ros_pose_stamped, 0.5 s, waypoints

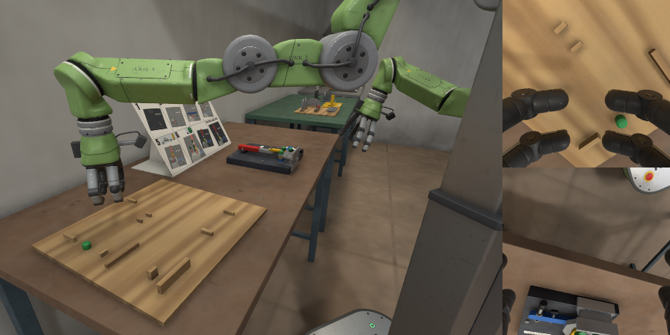R 371 -96 111, 15 31 -94, -91 42 0, 126, tips 18 -74 147, 18 74 147, -18 74 147, -18 -74 147. L 273 685 93, 0 -1 -100, -100 6 0, 26, tips 19 21 131, 18 -21 131, -18 -20 130, -18 21 131. Base. Camera -330 617 391, 84 -38 -39, -40 -91 1
right_pose: {position: {x: 0.3707, y: -0.0963, z: 0.1114}, orientation: {x: -0.531, y: 0.829, z: 0.093, w: 0.149}}
right_gripper: {position: 0.1261}
right_thumb: {thumb_x: 0.0184, thumb_y: -0.0738, thumb_z: 0.1467}
right_index: {index_x: 0.0184, index_y: 0.0736, index_z: 0.1467}
right_middle: {middle_x: -0.0184, middle_y: 0.0736, middle_z: 0.1467}
right_ring: {ring_x: -0.0184, ring_y: -0.0737, ring_z: 0.1467}
left_pose: {position: {x: 0.2735, y: 0.6845, z: 0.0929}, orientation: {x: 0.686, y: -0.728, z: 0.004, w: 0.005}}
left_gripper: {position: 0.0260}
left_thumb: {thumb_x: 0.0189, thumb_y: 0.0209, thumb_z: 0.1306}
left_index: {index_x: 0.0184, index_y: -0.0211, index_z: 0.1306}
left_middle: {middle_x: -0.0184, middle_y: -0.0204, middle_z: 0.1303}
left_ring: {ring_x: -0.0184, ring_y: 0.0211, ring_z: 0.1306}
base: {forward: 0.0000, left: 0.0000, turn_left: 0.000}

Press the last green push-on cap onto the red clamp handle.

right_pose: {position: {x: 0.3708, y: -0.0963, z: 0.1113}, orientation: {x: -0.531, y: 0.829, z: 0.093, w: 0.149}}
left_pose: {position: {x: 0.2282, y: 0.7555, z: 0.0625}, orientation: {x: 0.759, y: -0.652, z: 0.001, w: 0.000}}
left_gripper: {position: 0.0262}
left_thumb: {thumb_x: 0.0188, thumb_y: 0.0209, thumb_z: 0.1306}
left_index: {index_x: 0.0184, index_y: -0.0212, index_z: 0.1305}
left_middle: {middle_x: -0.0184, middle_y: -0.0209, middle_z: 0.1298}
left_ring: {ring_x: -0.0184, ring_y: 0.0215, ring_z: 0.1301}
base: {forward: -0.0002, left: 0.0000, turn_left: 0.000}
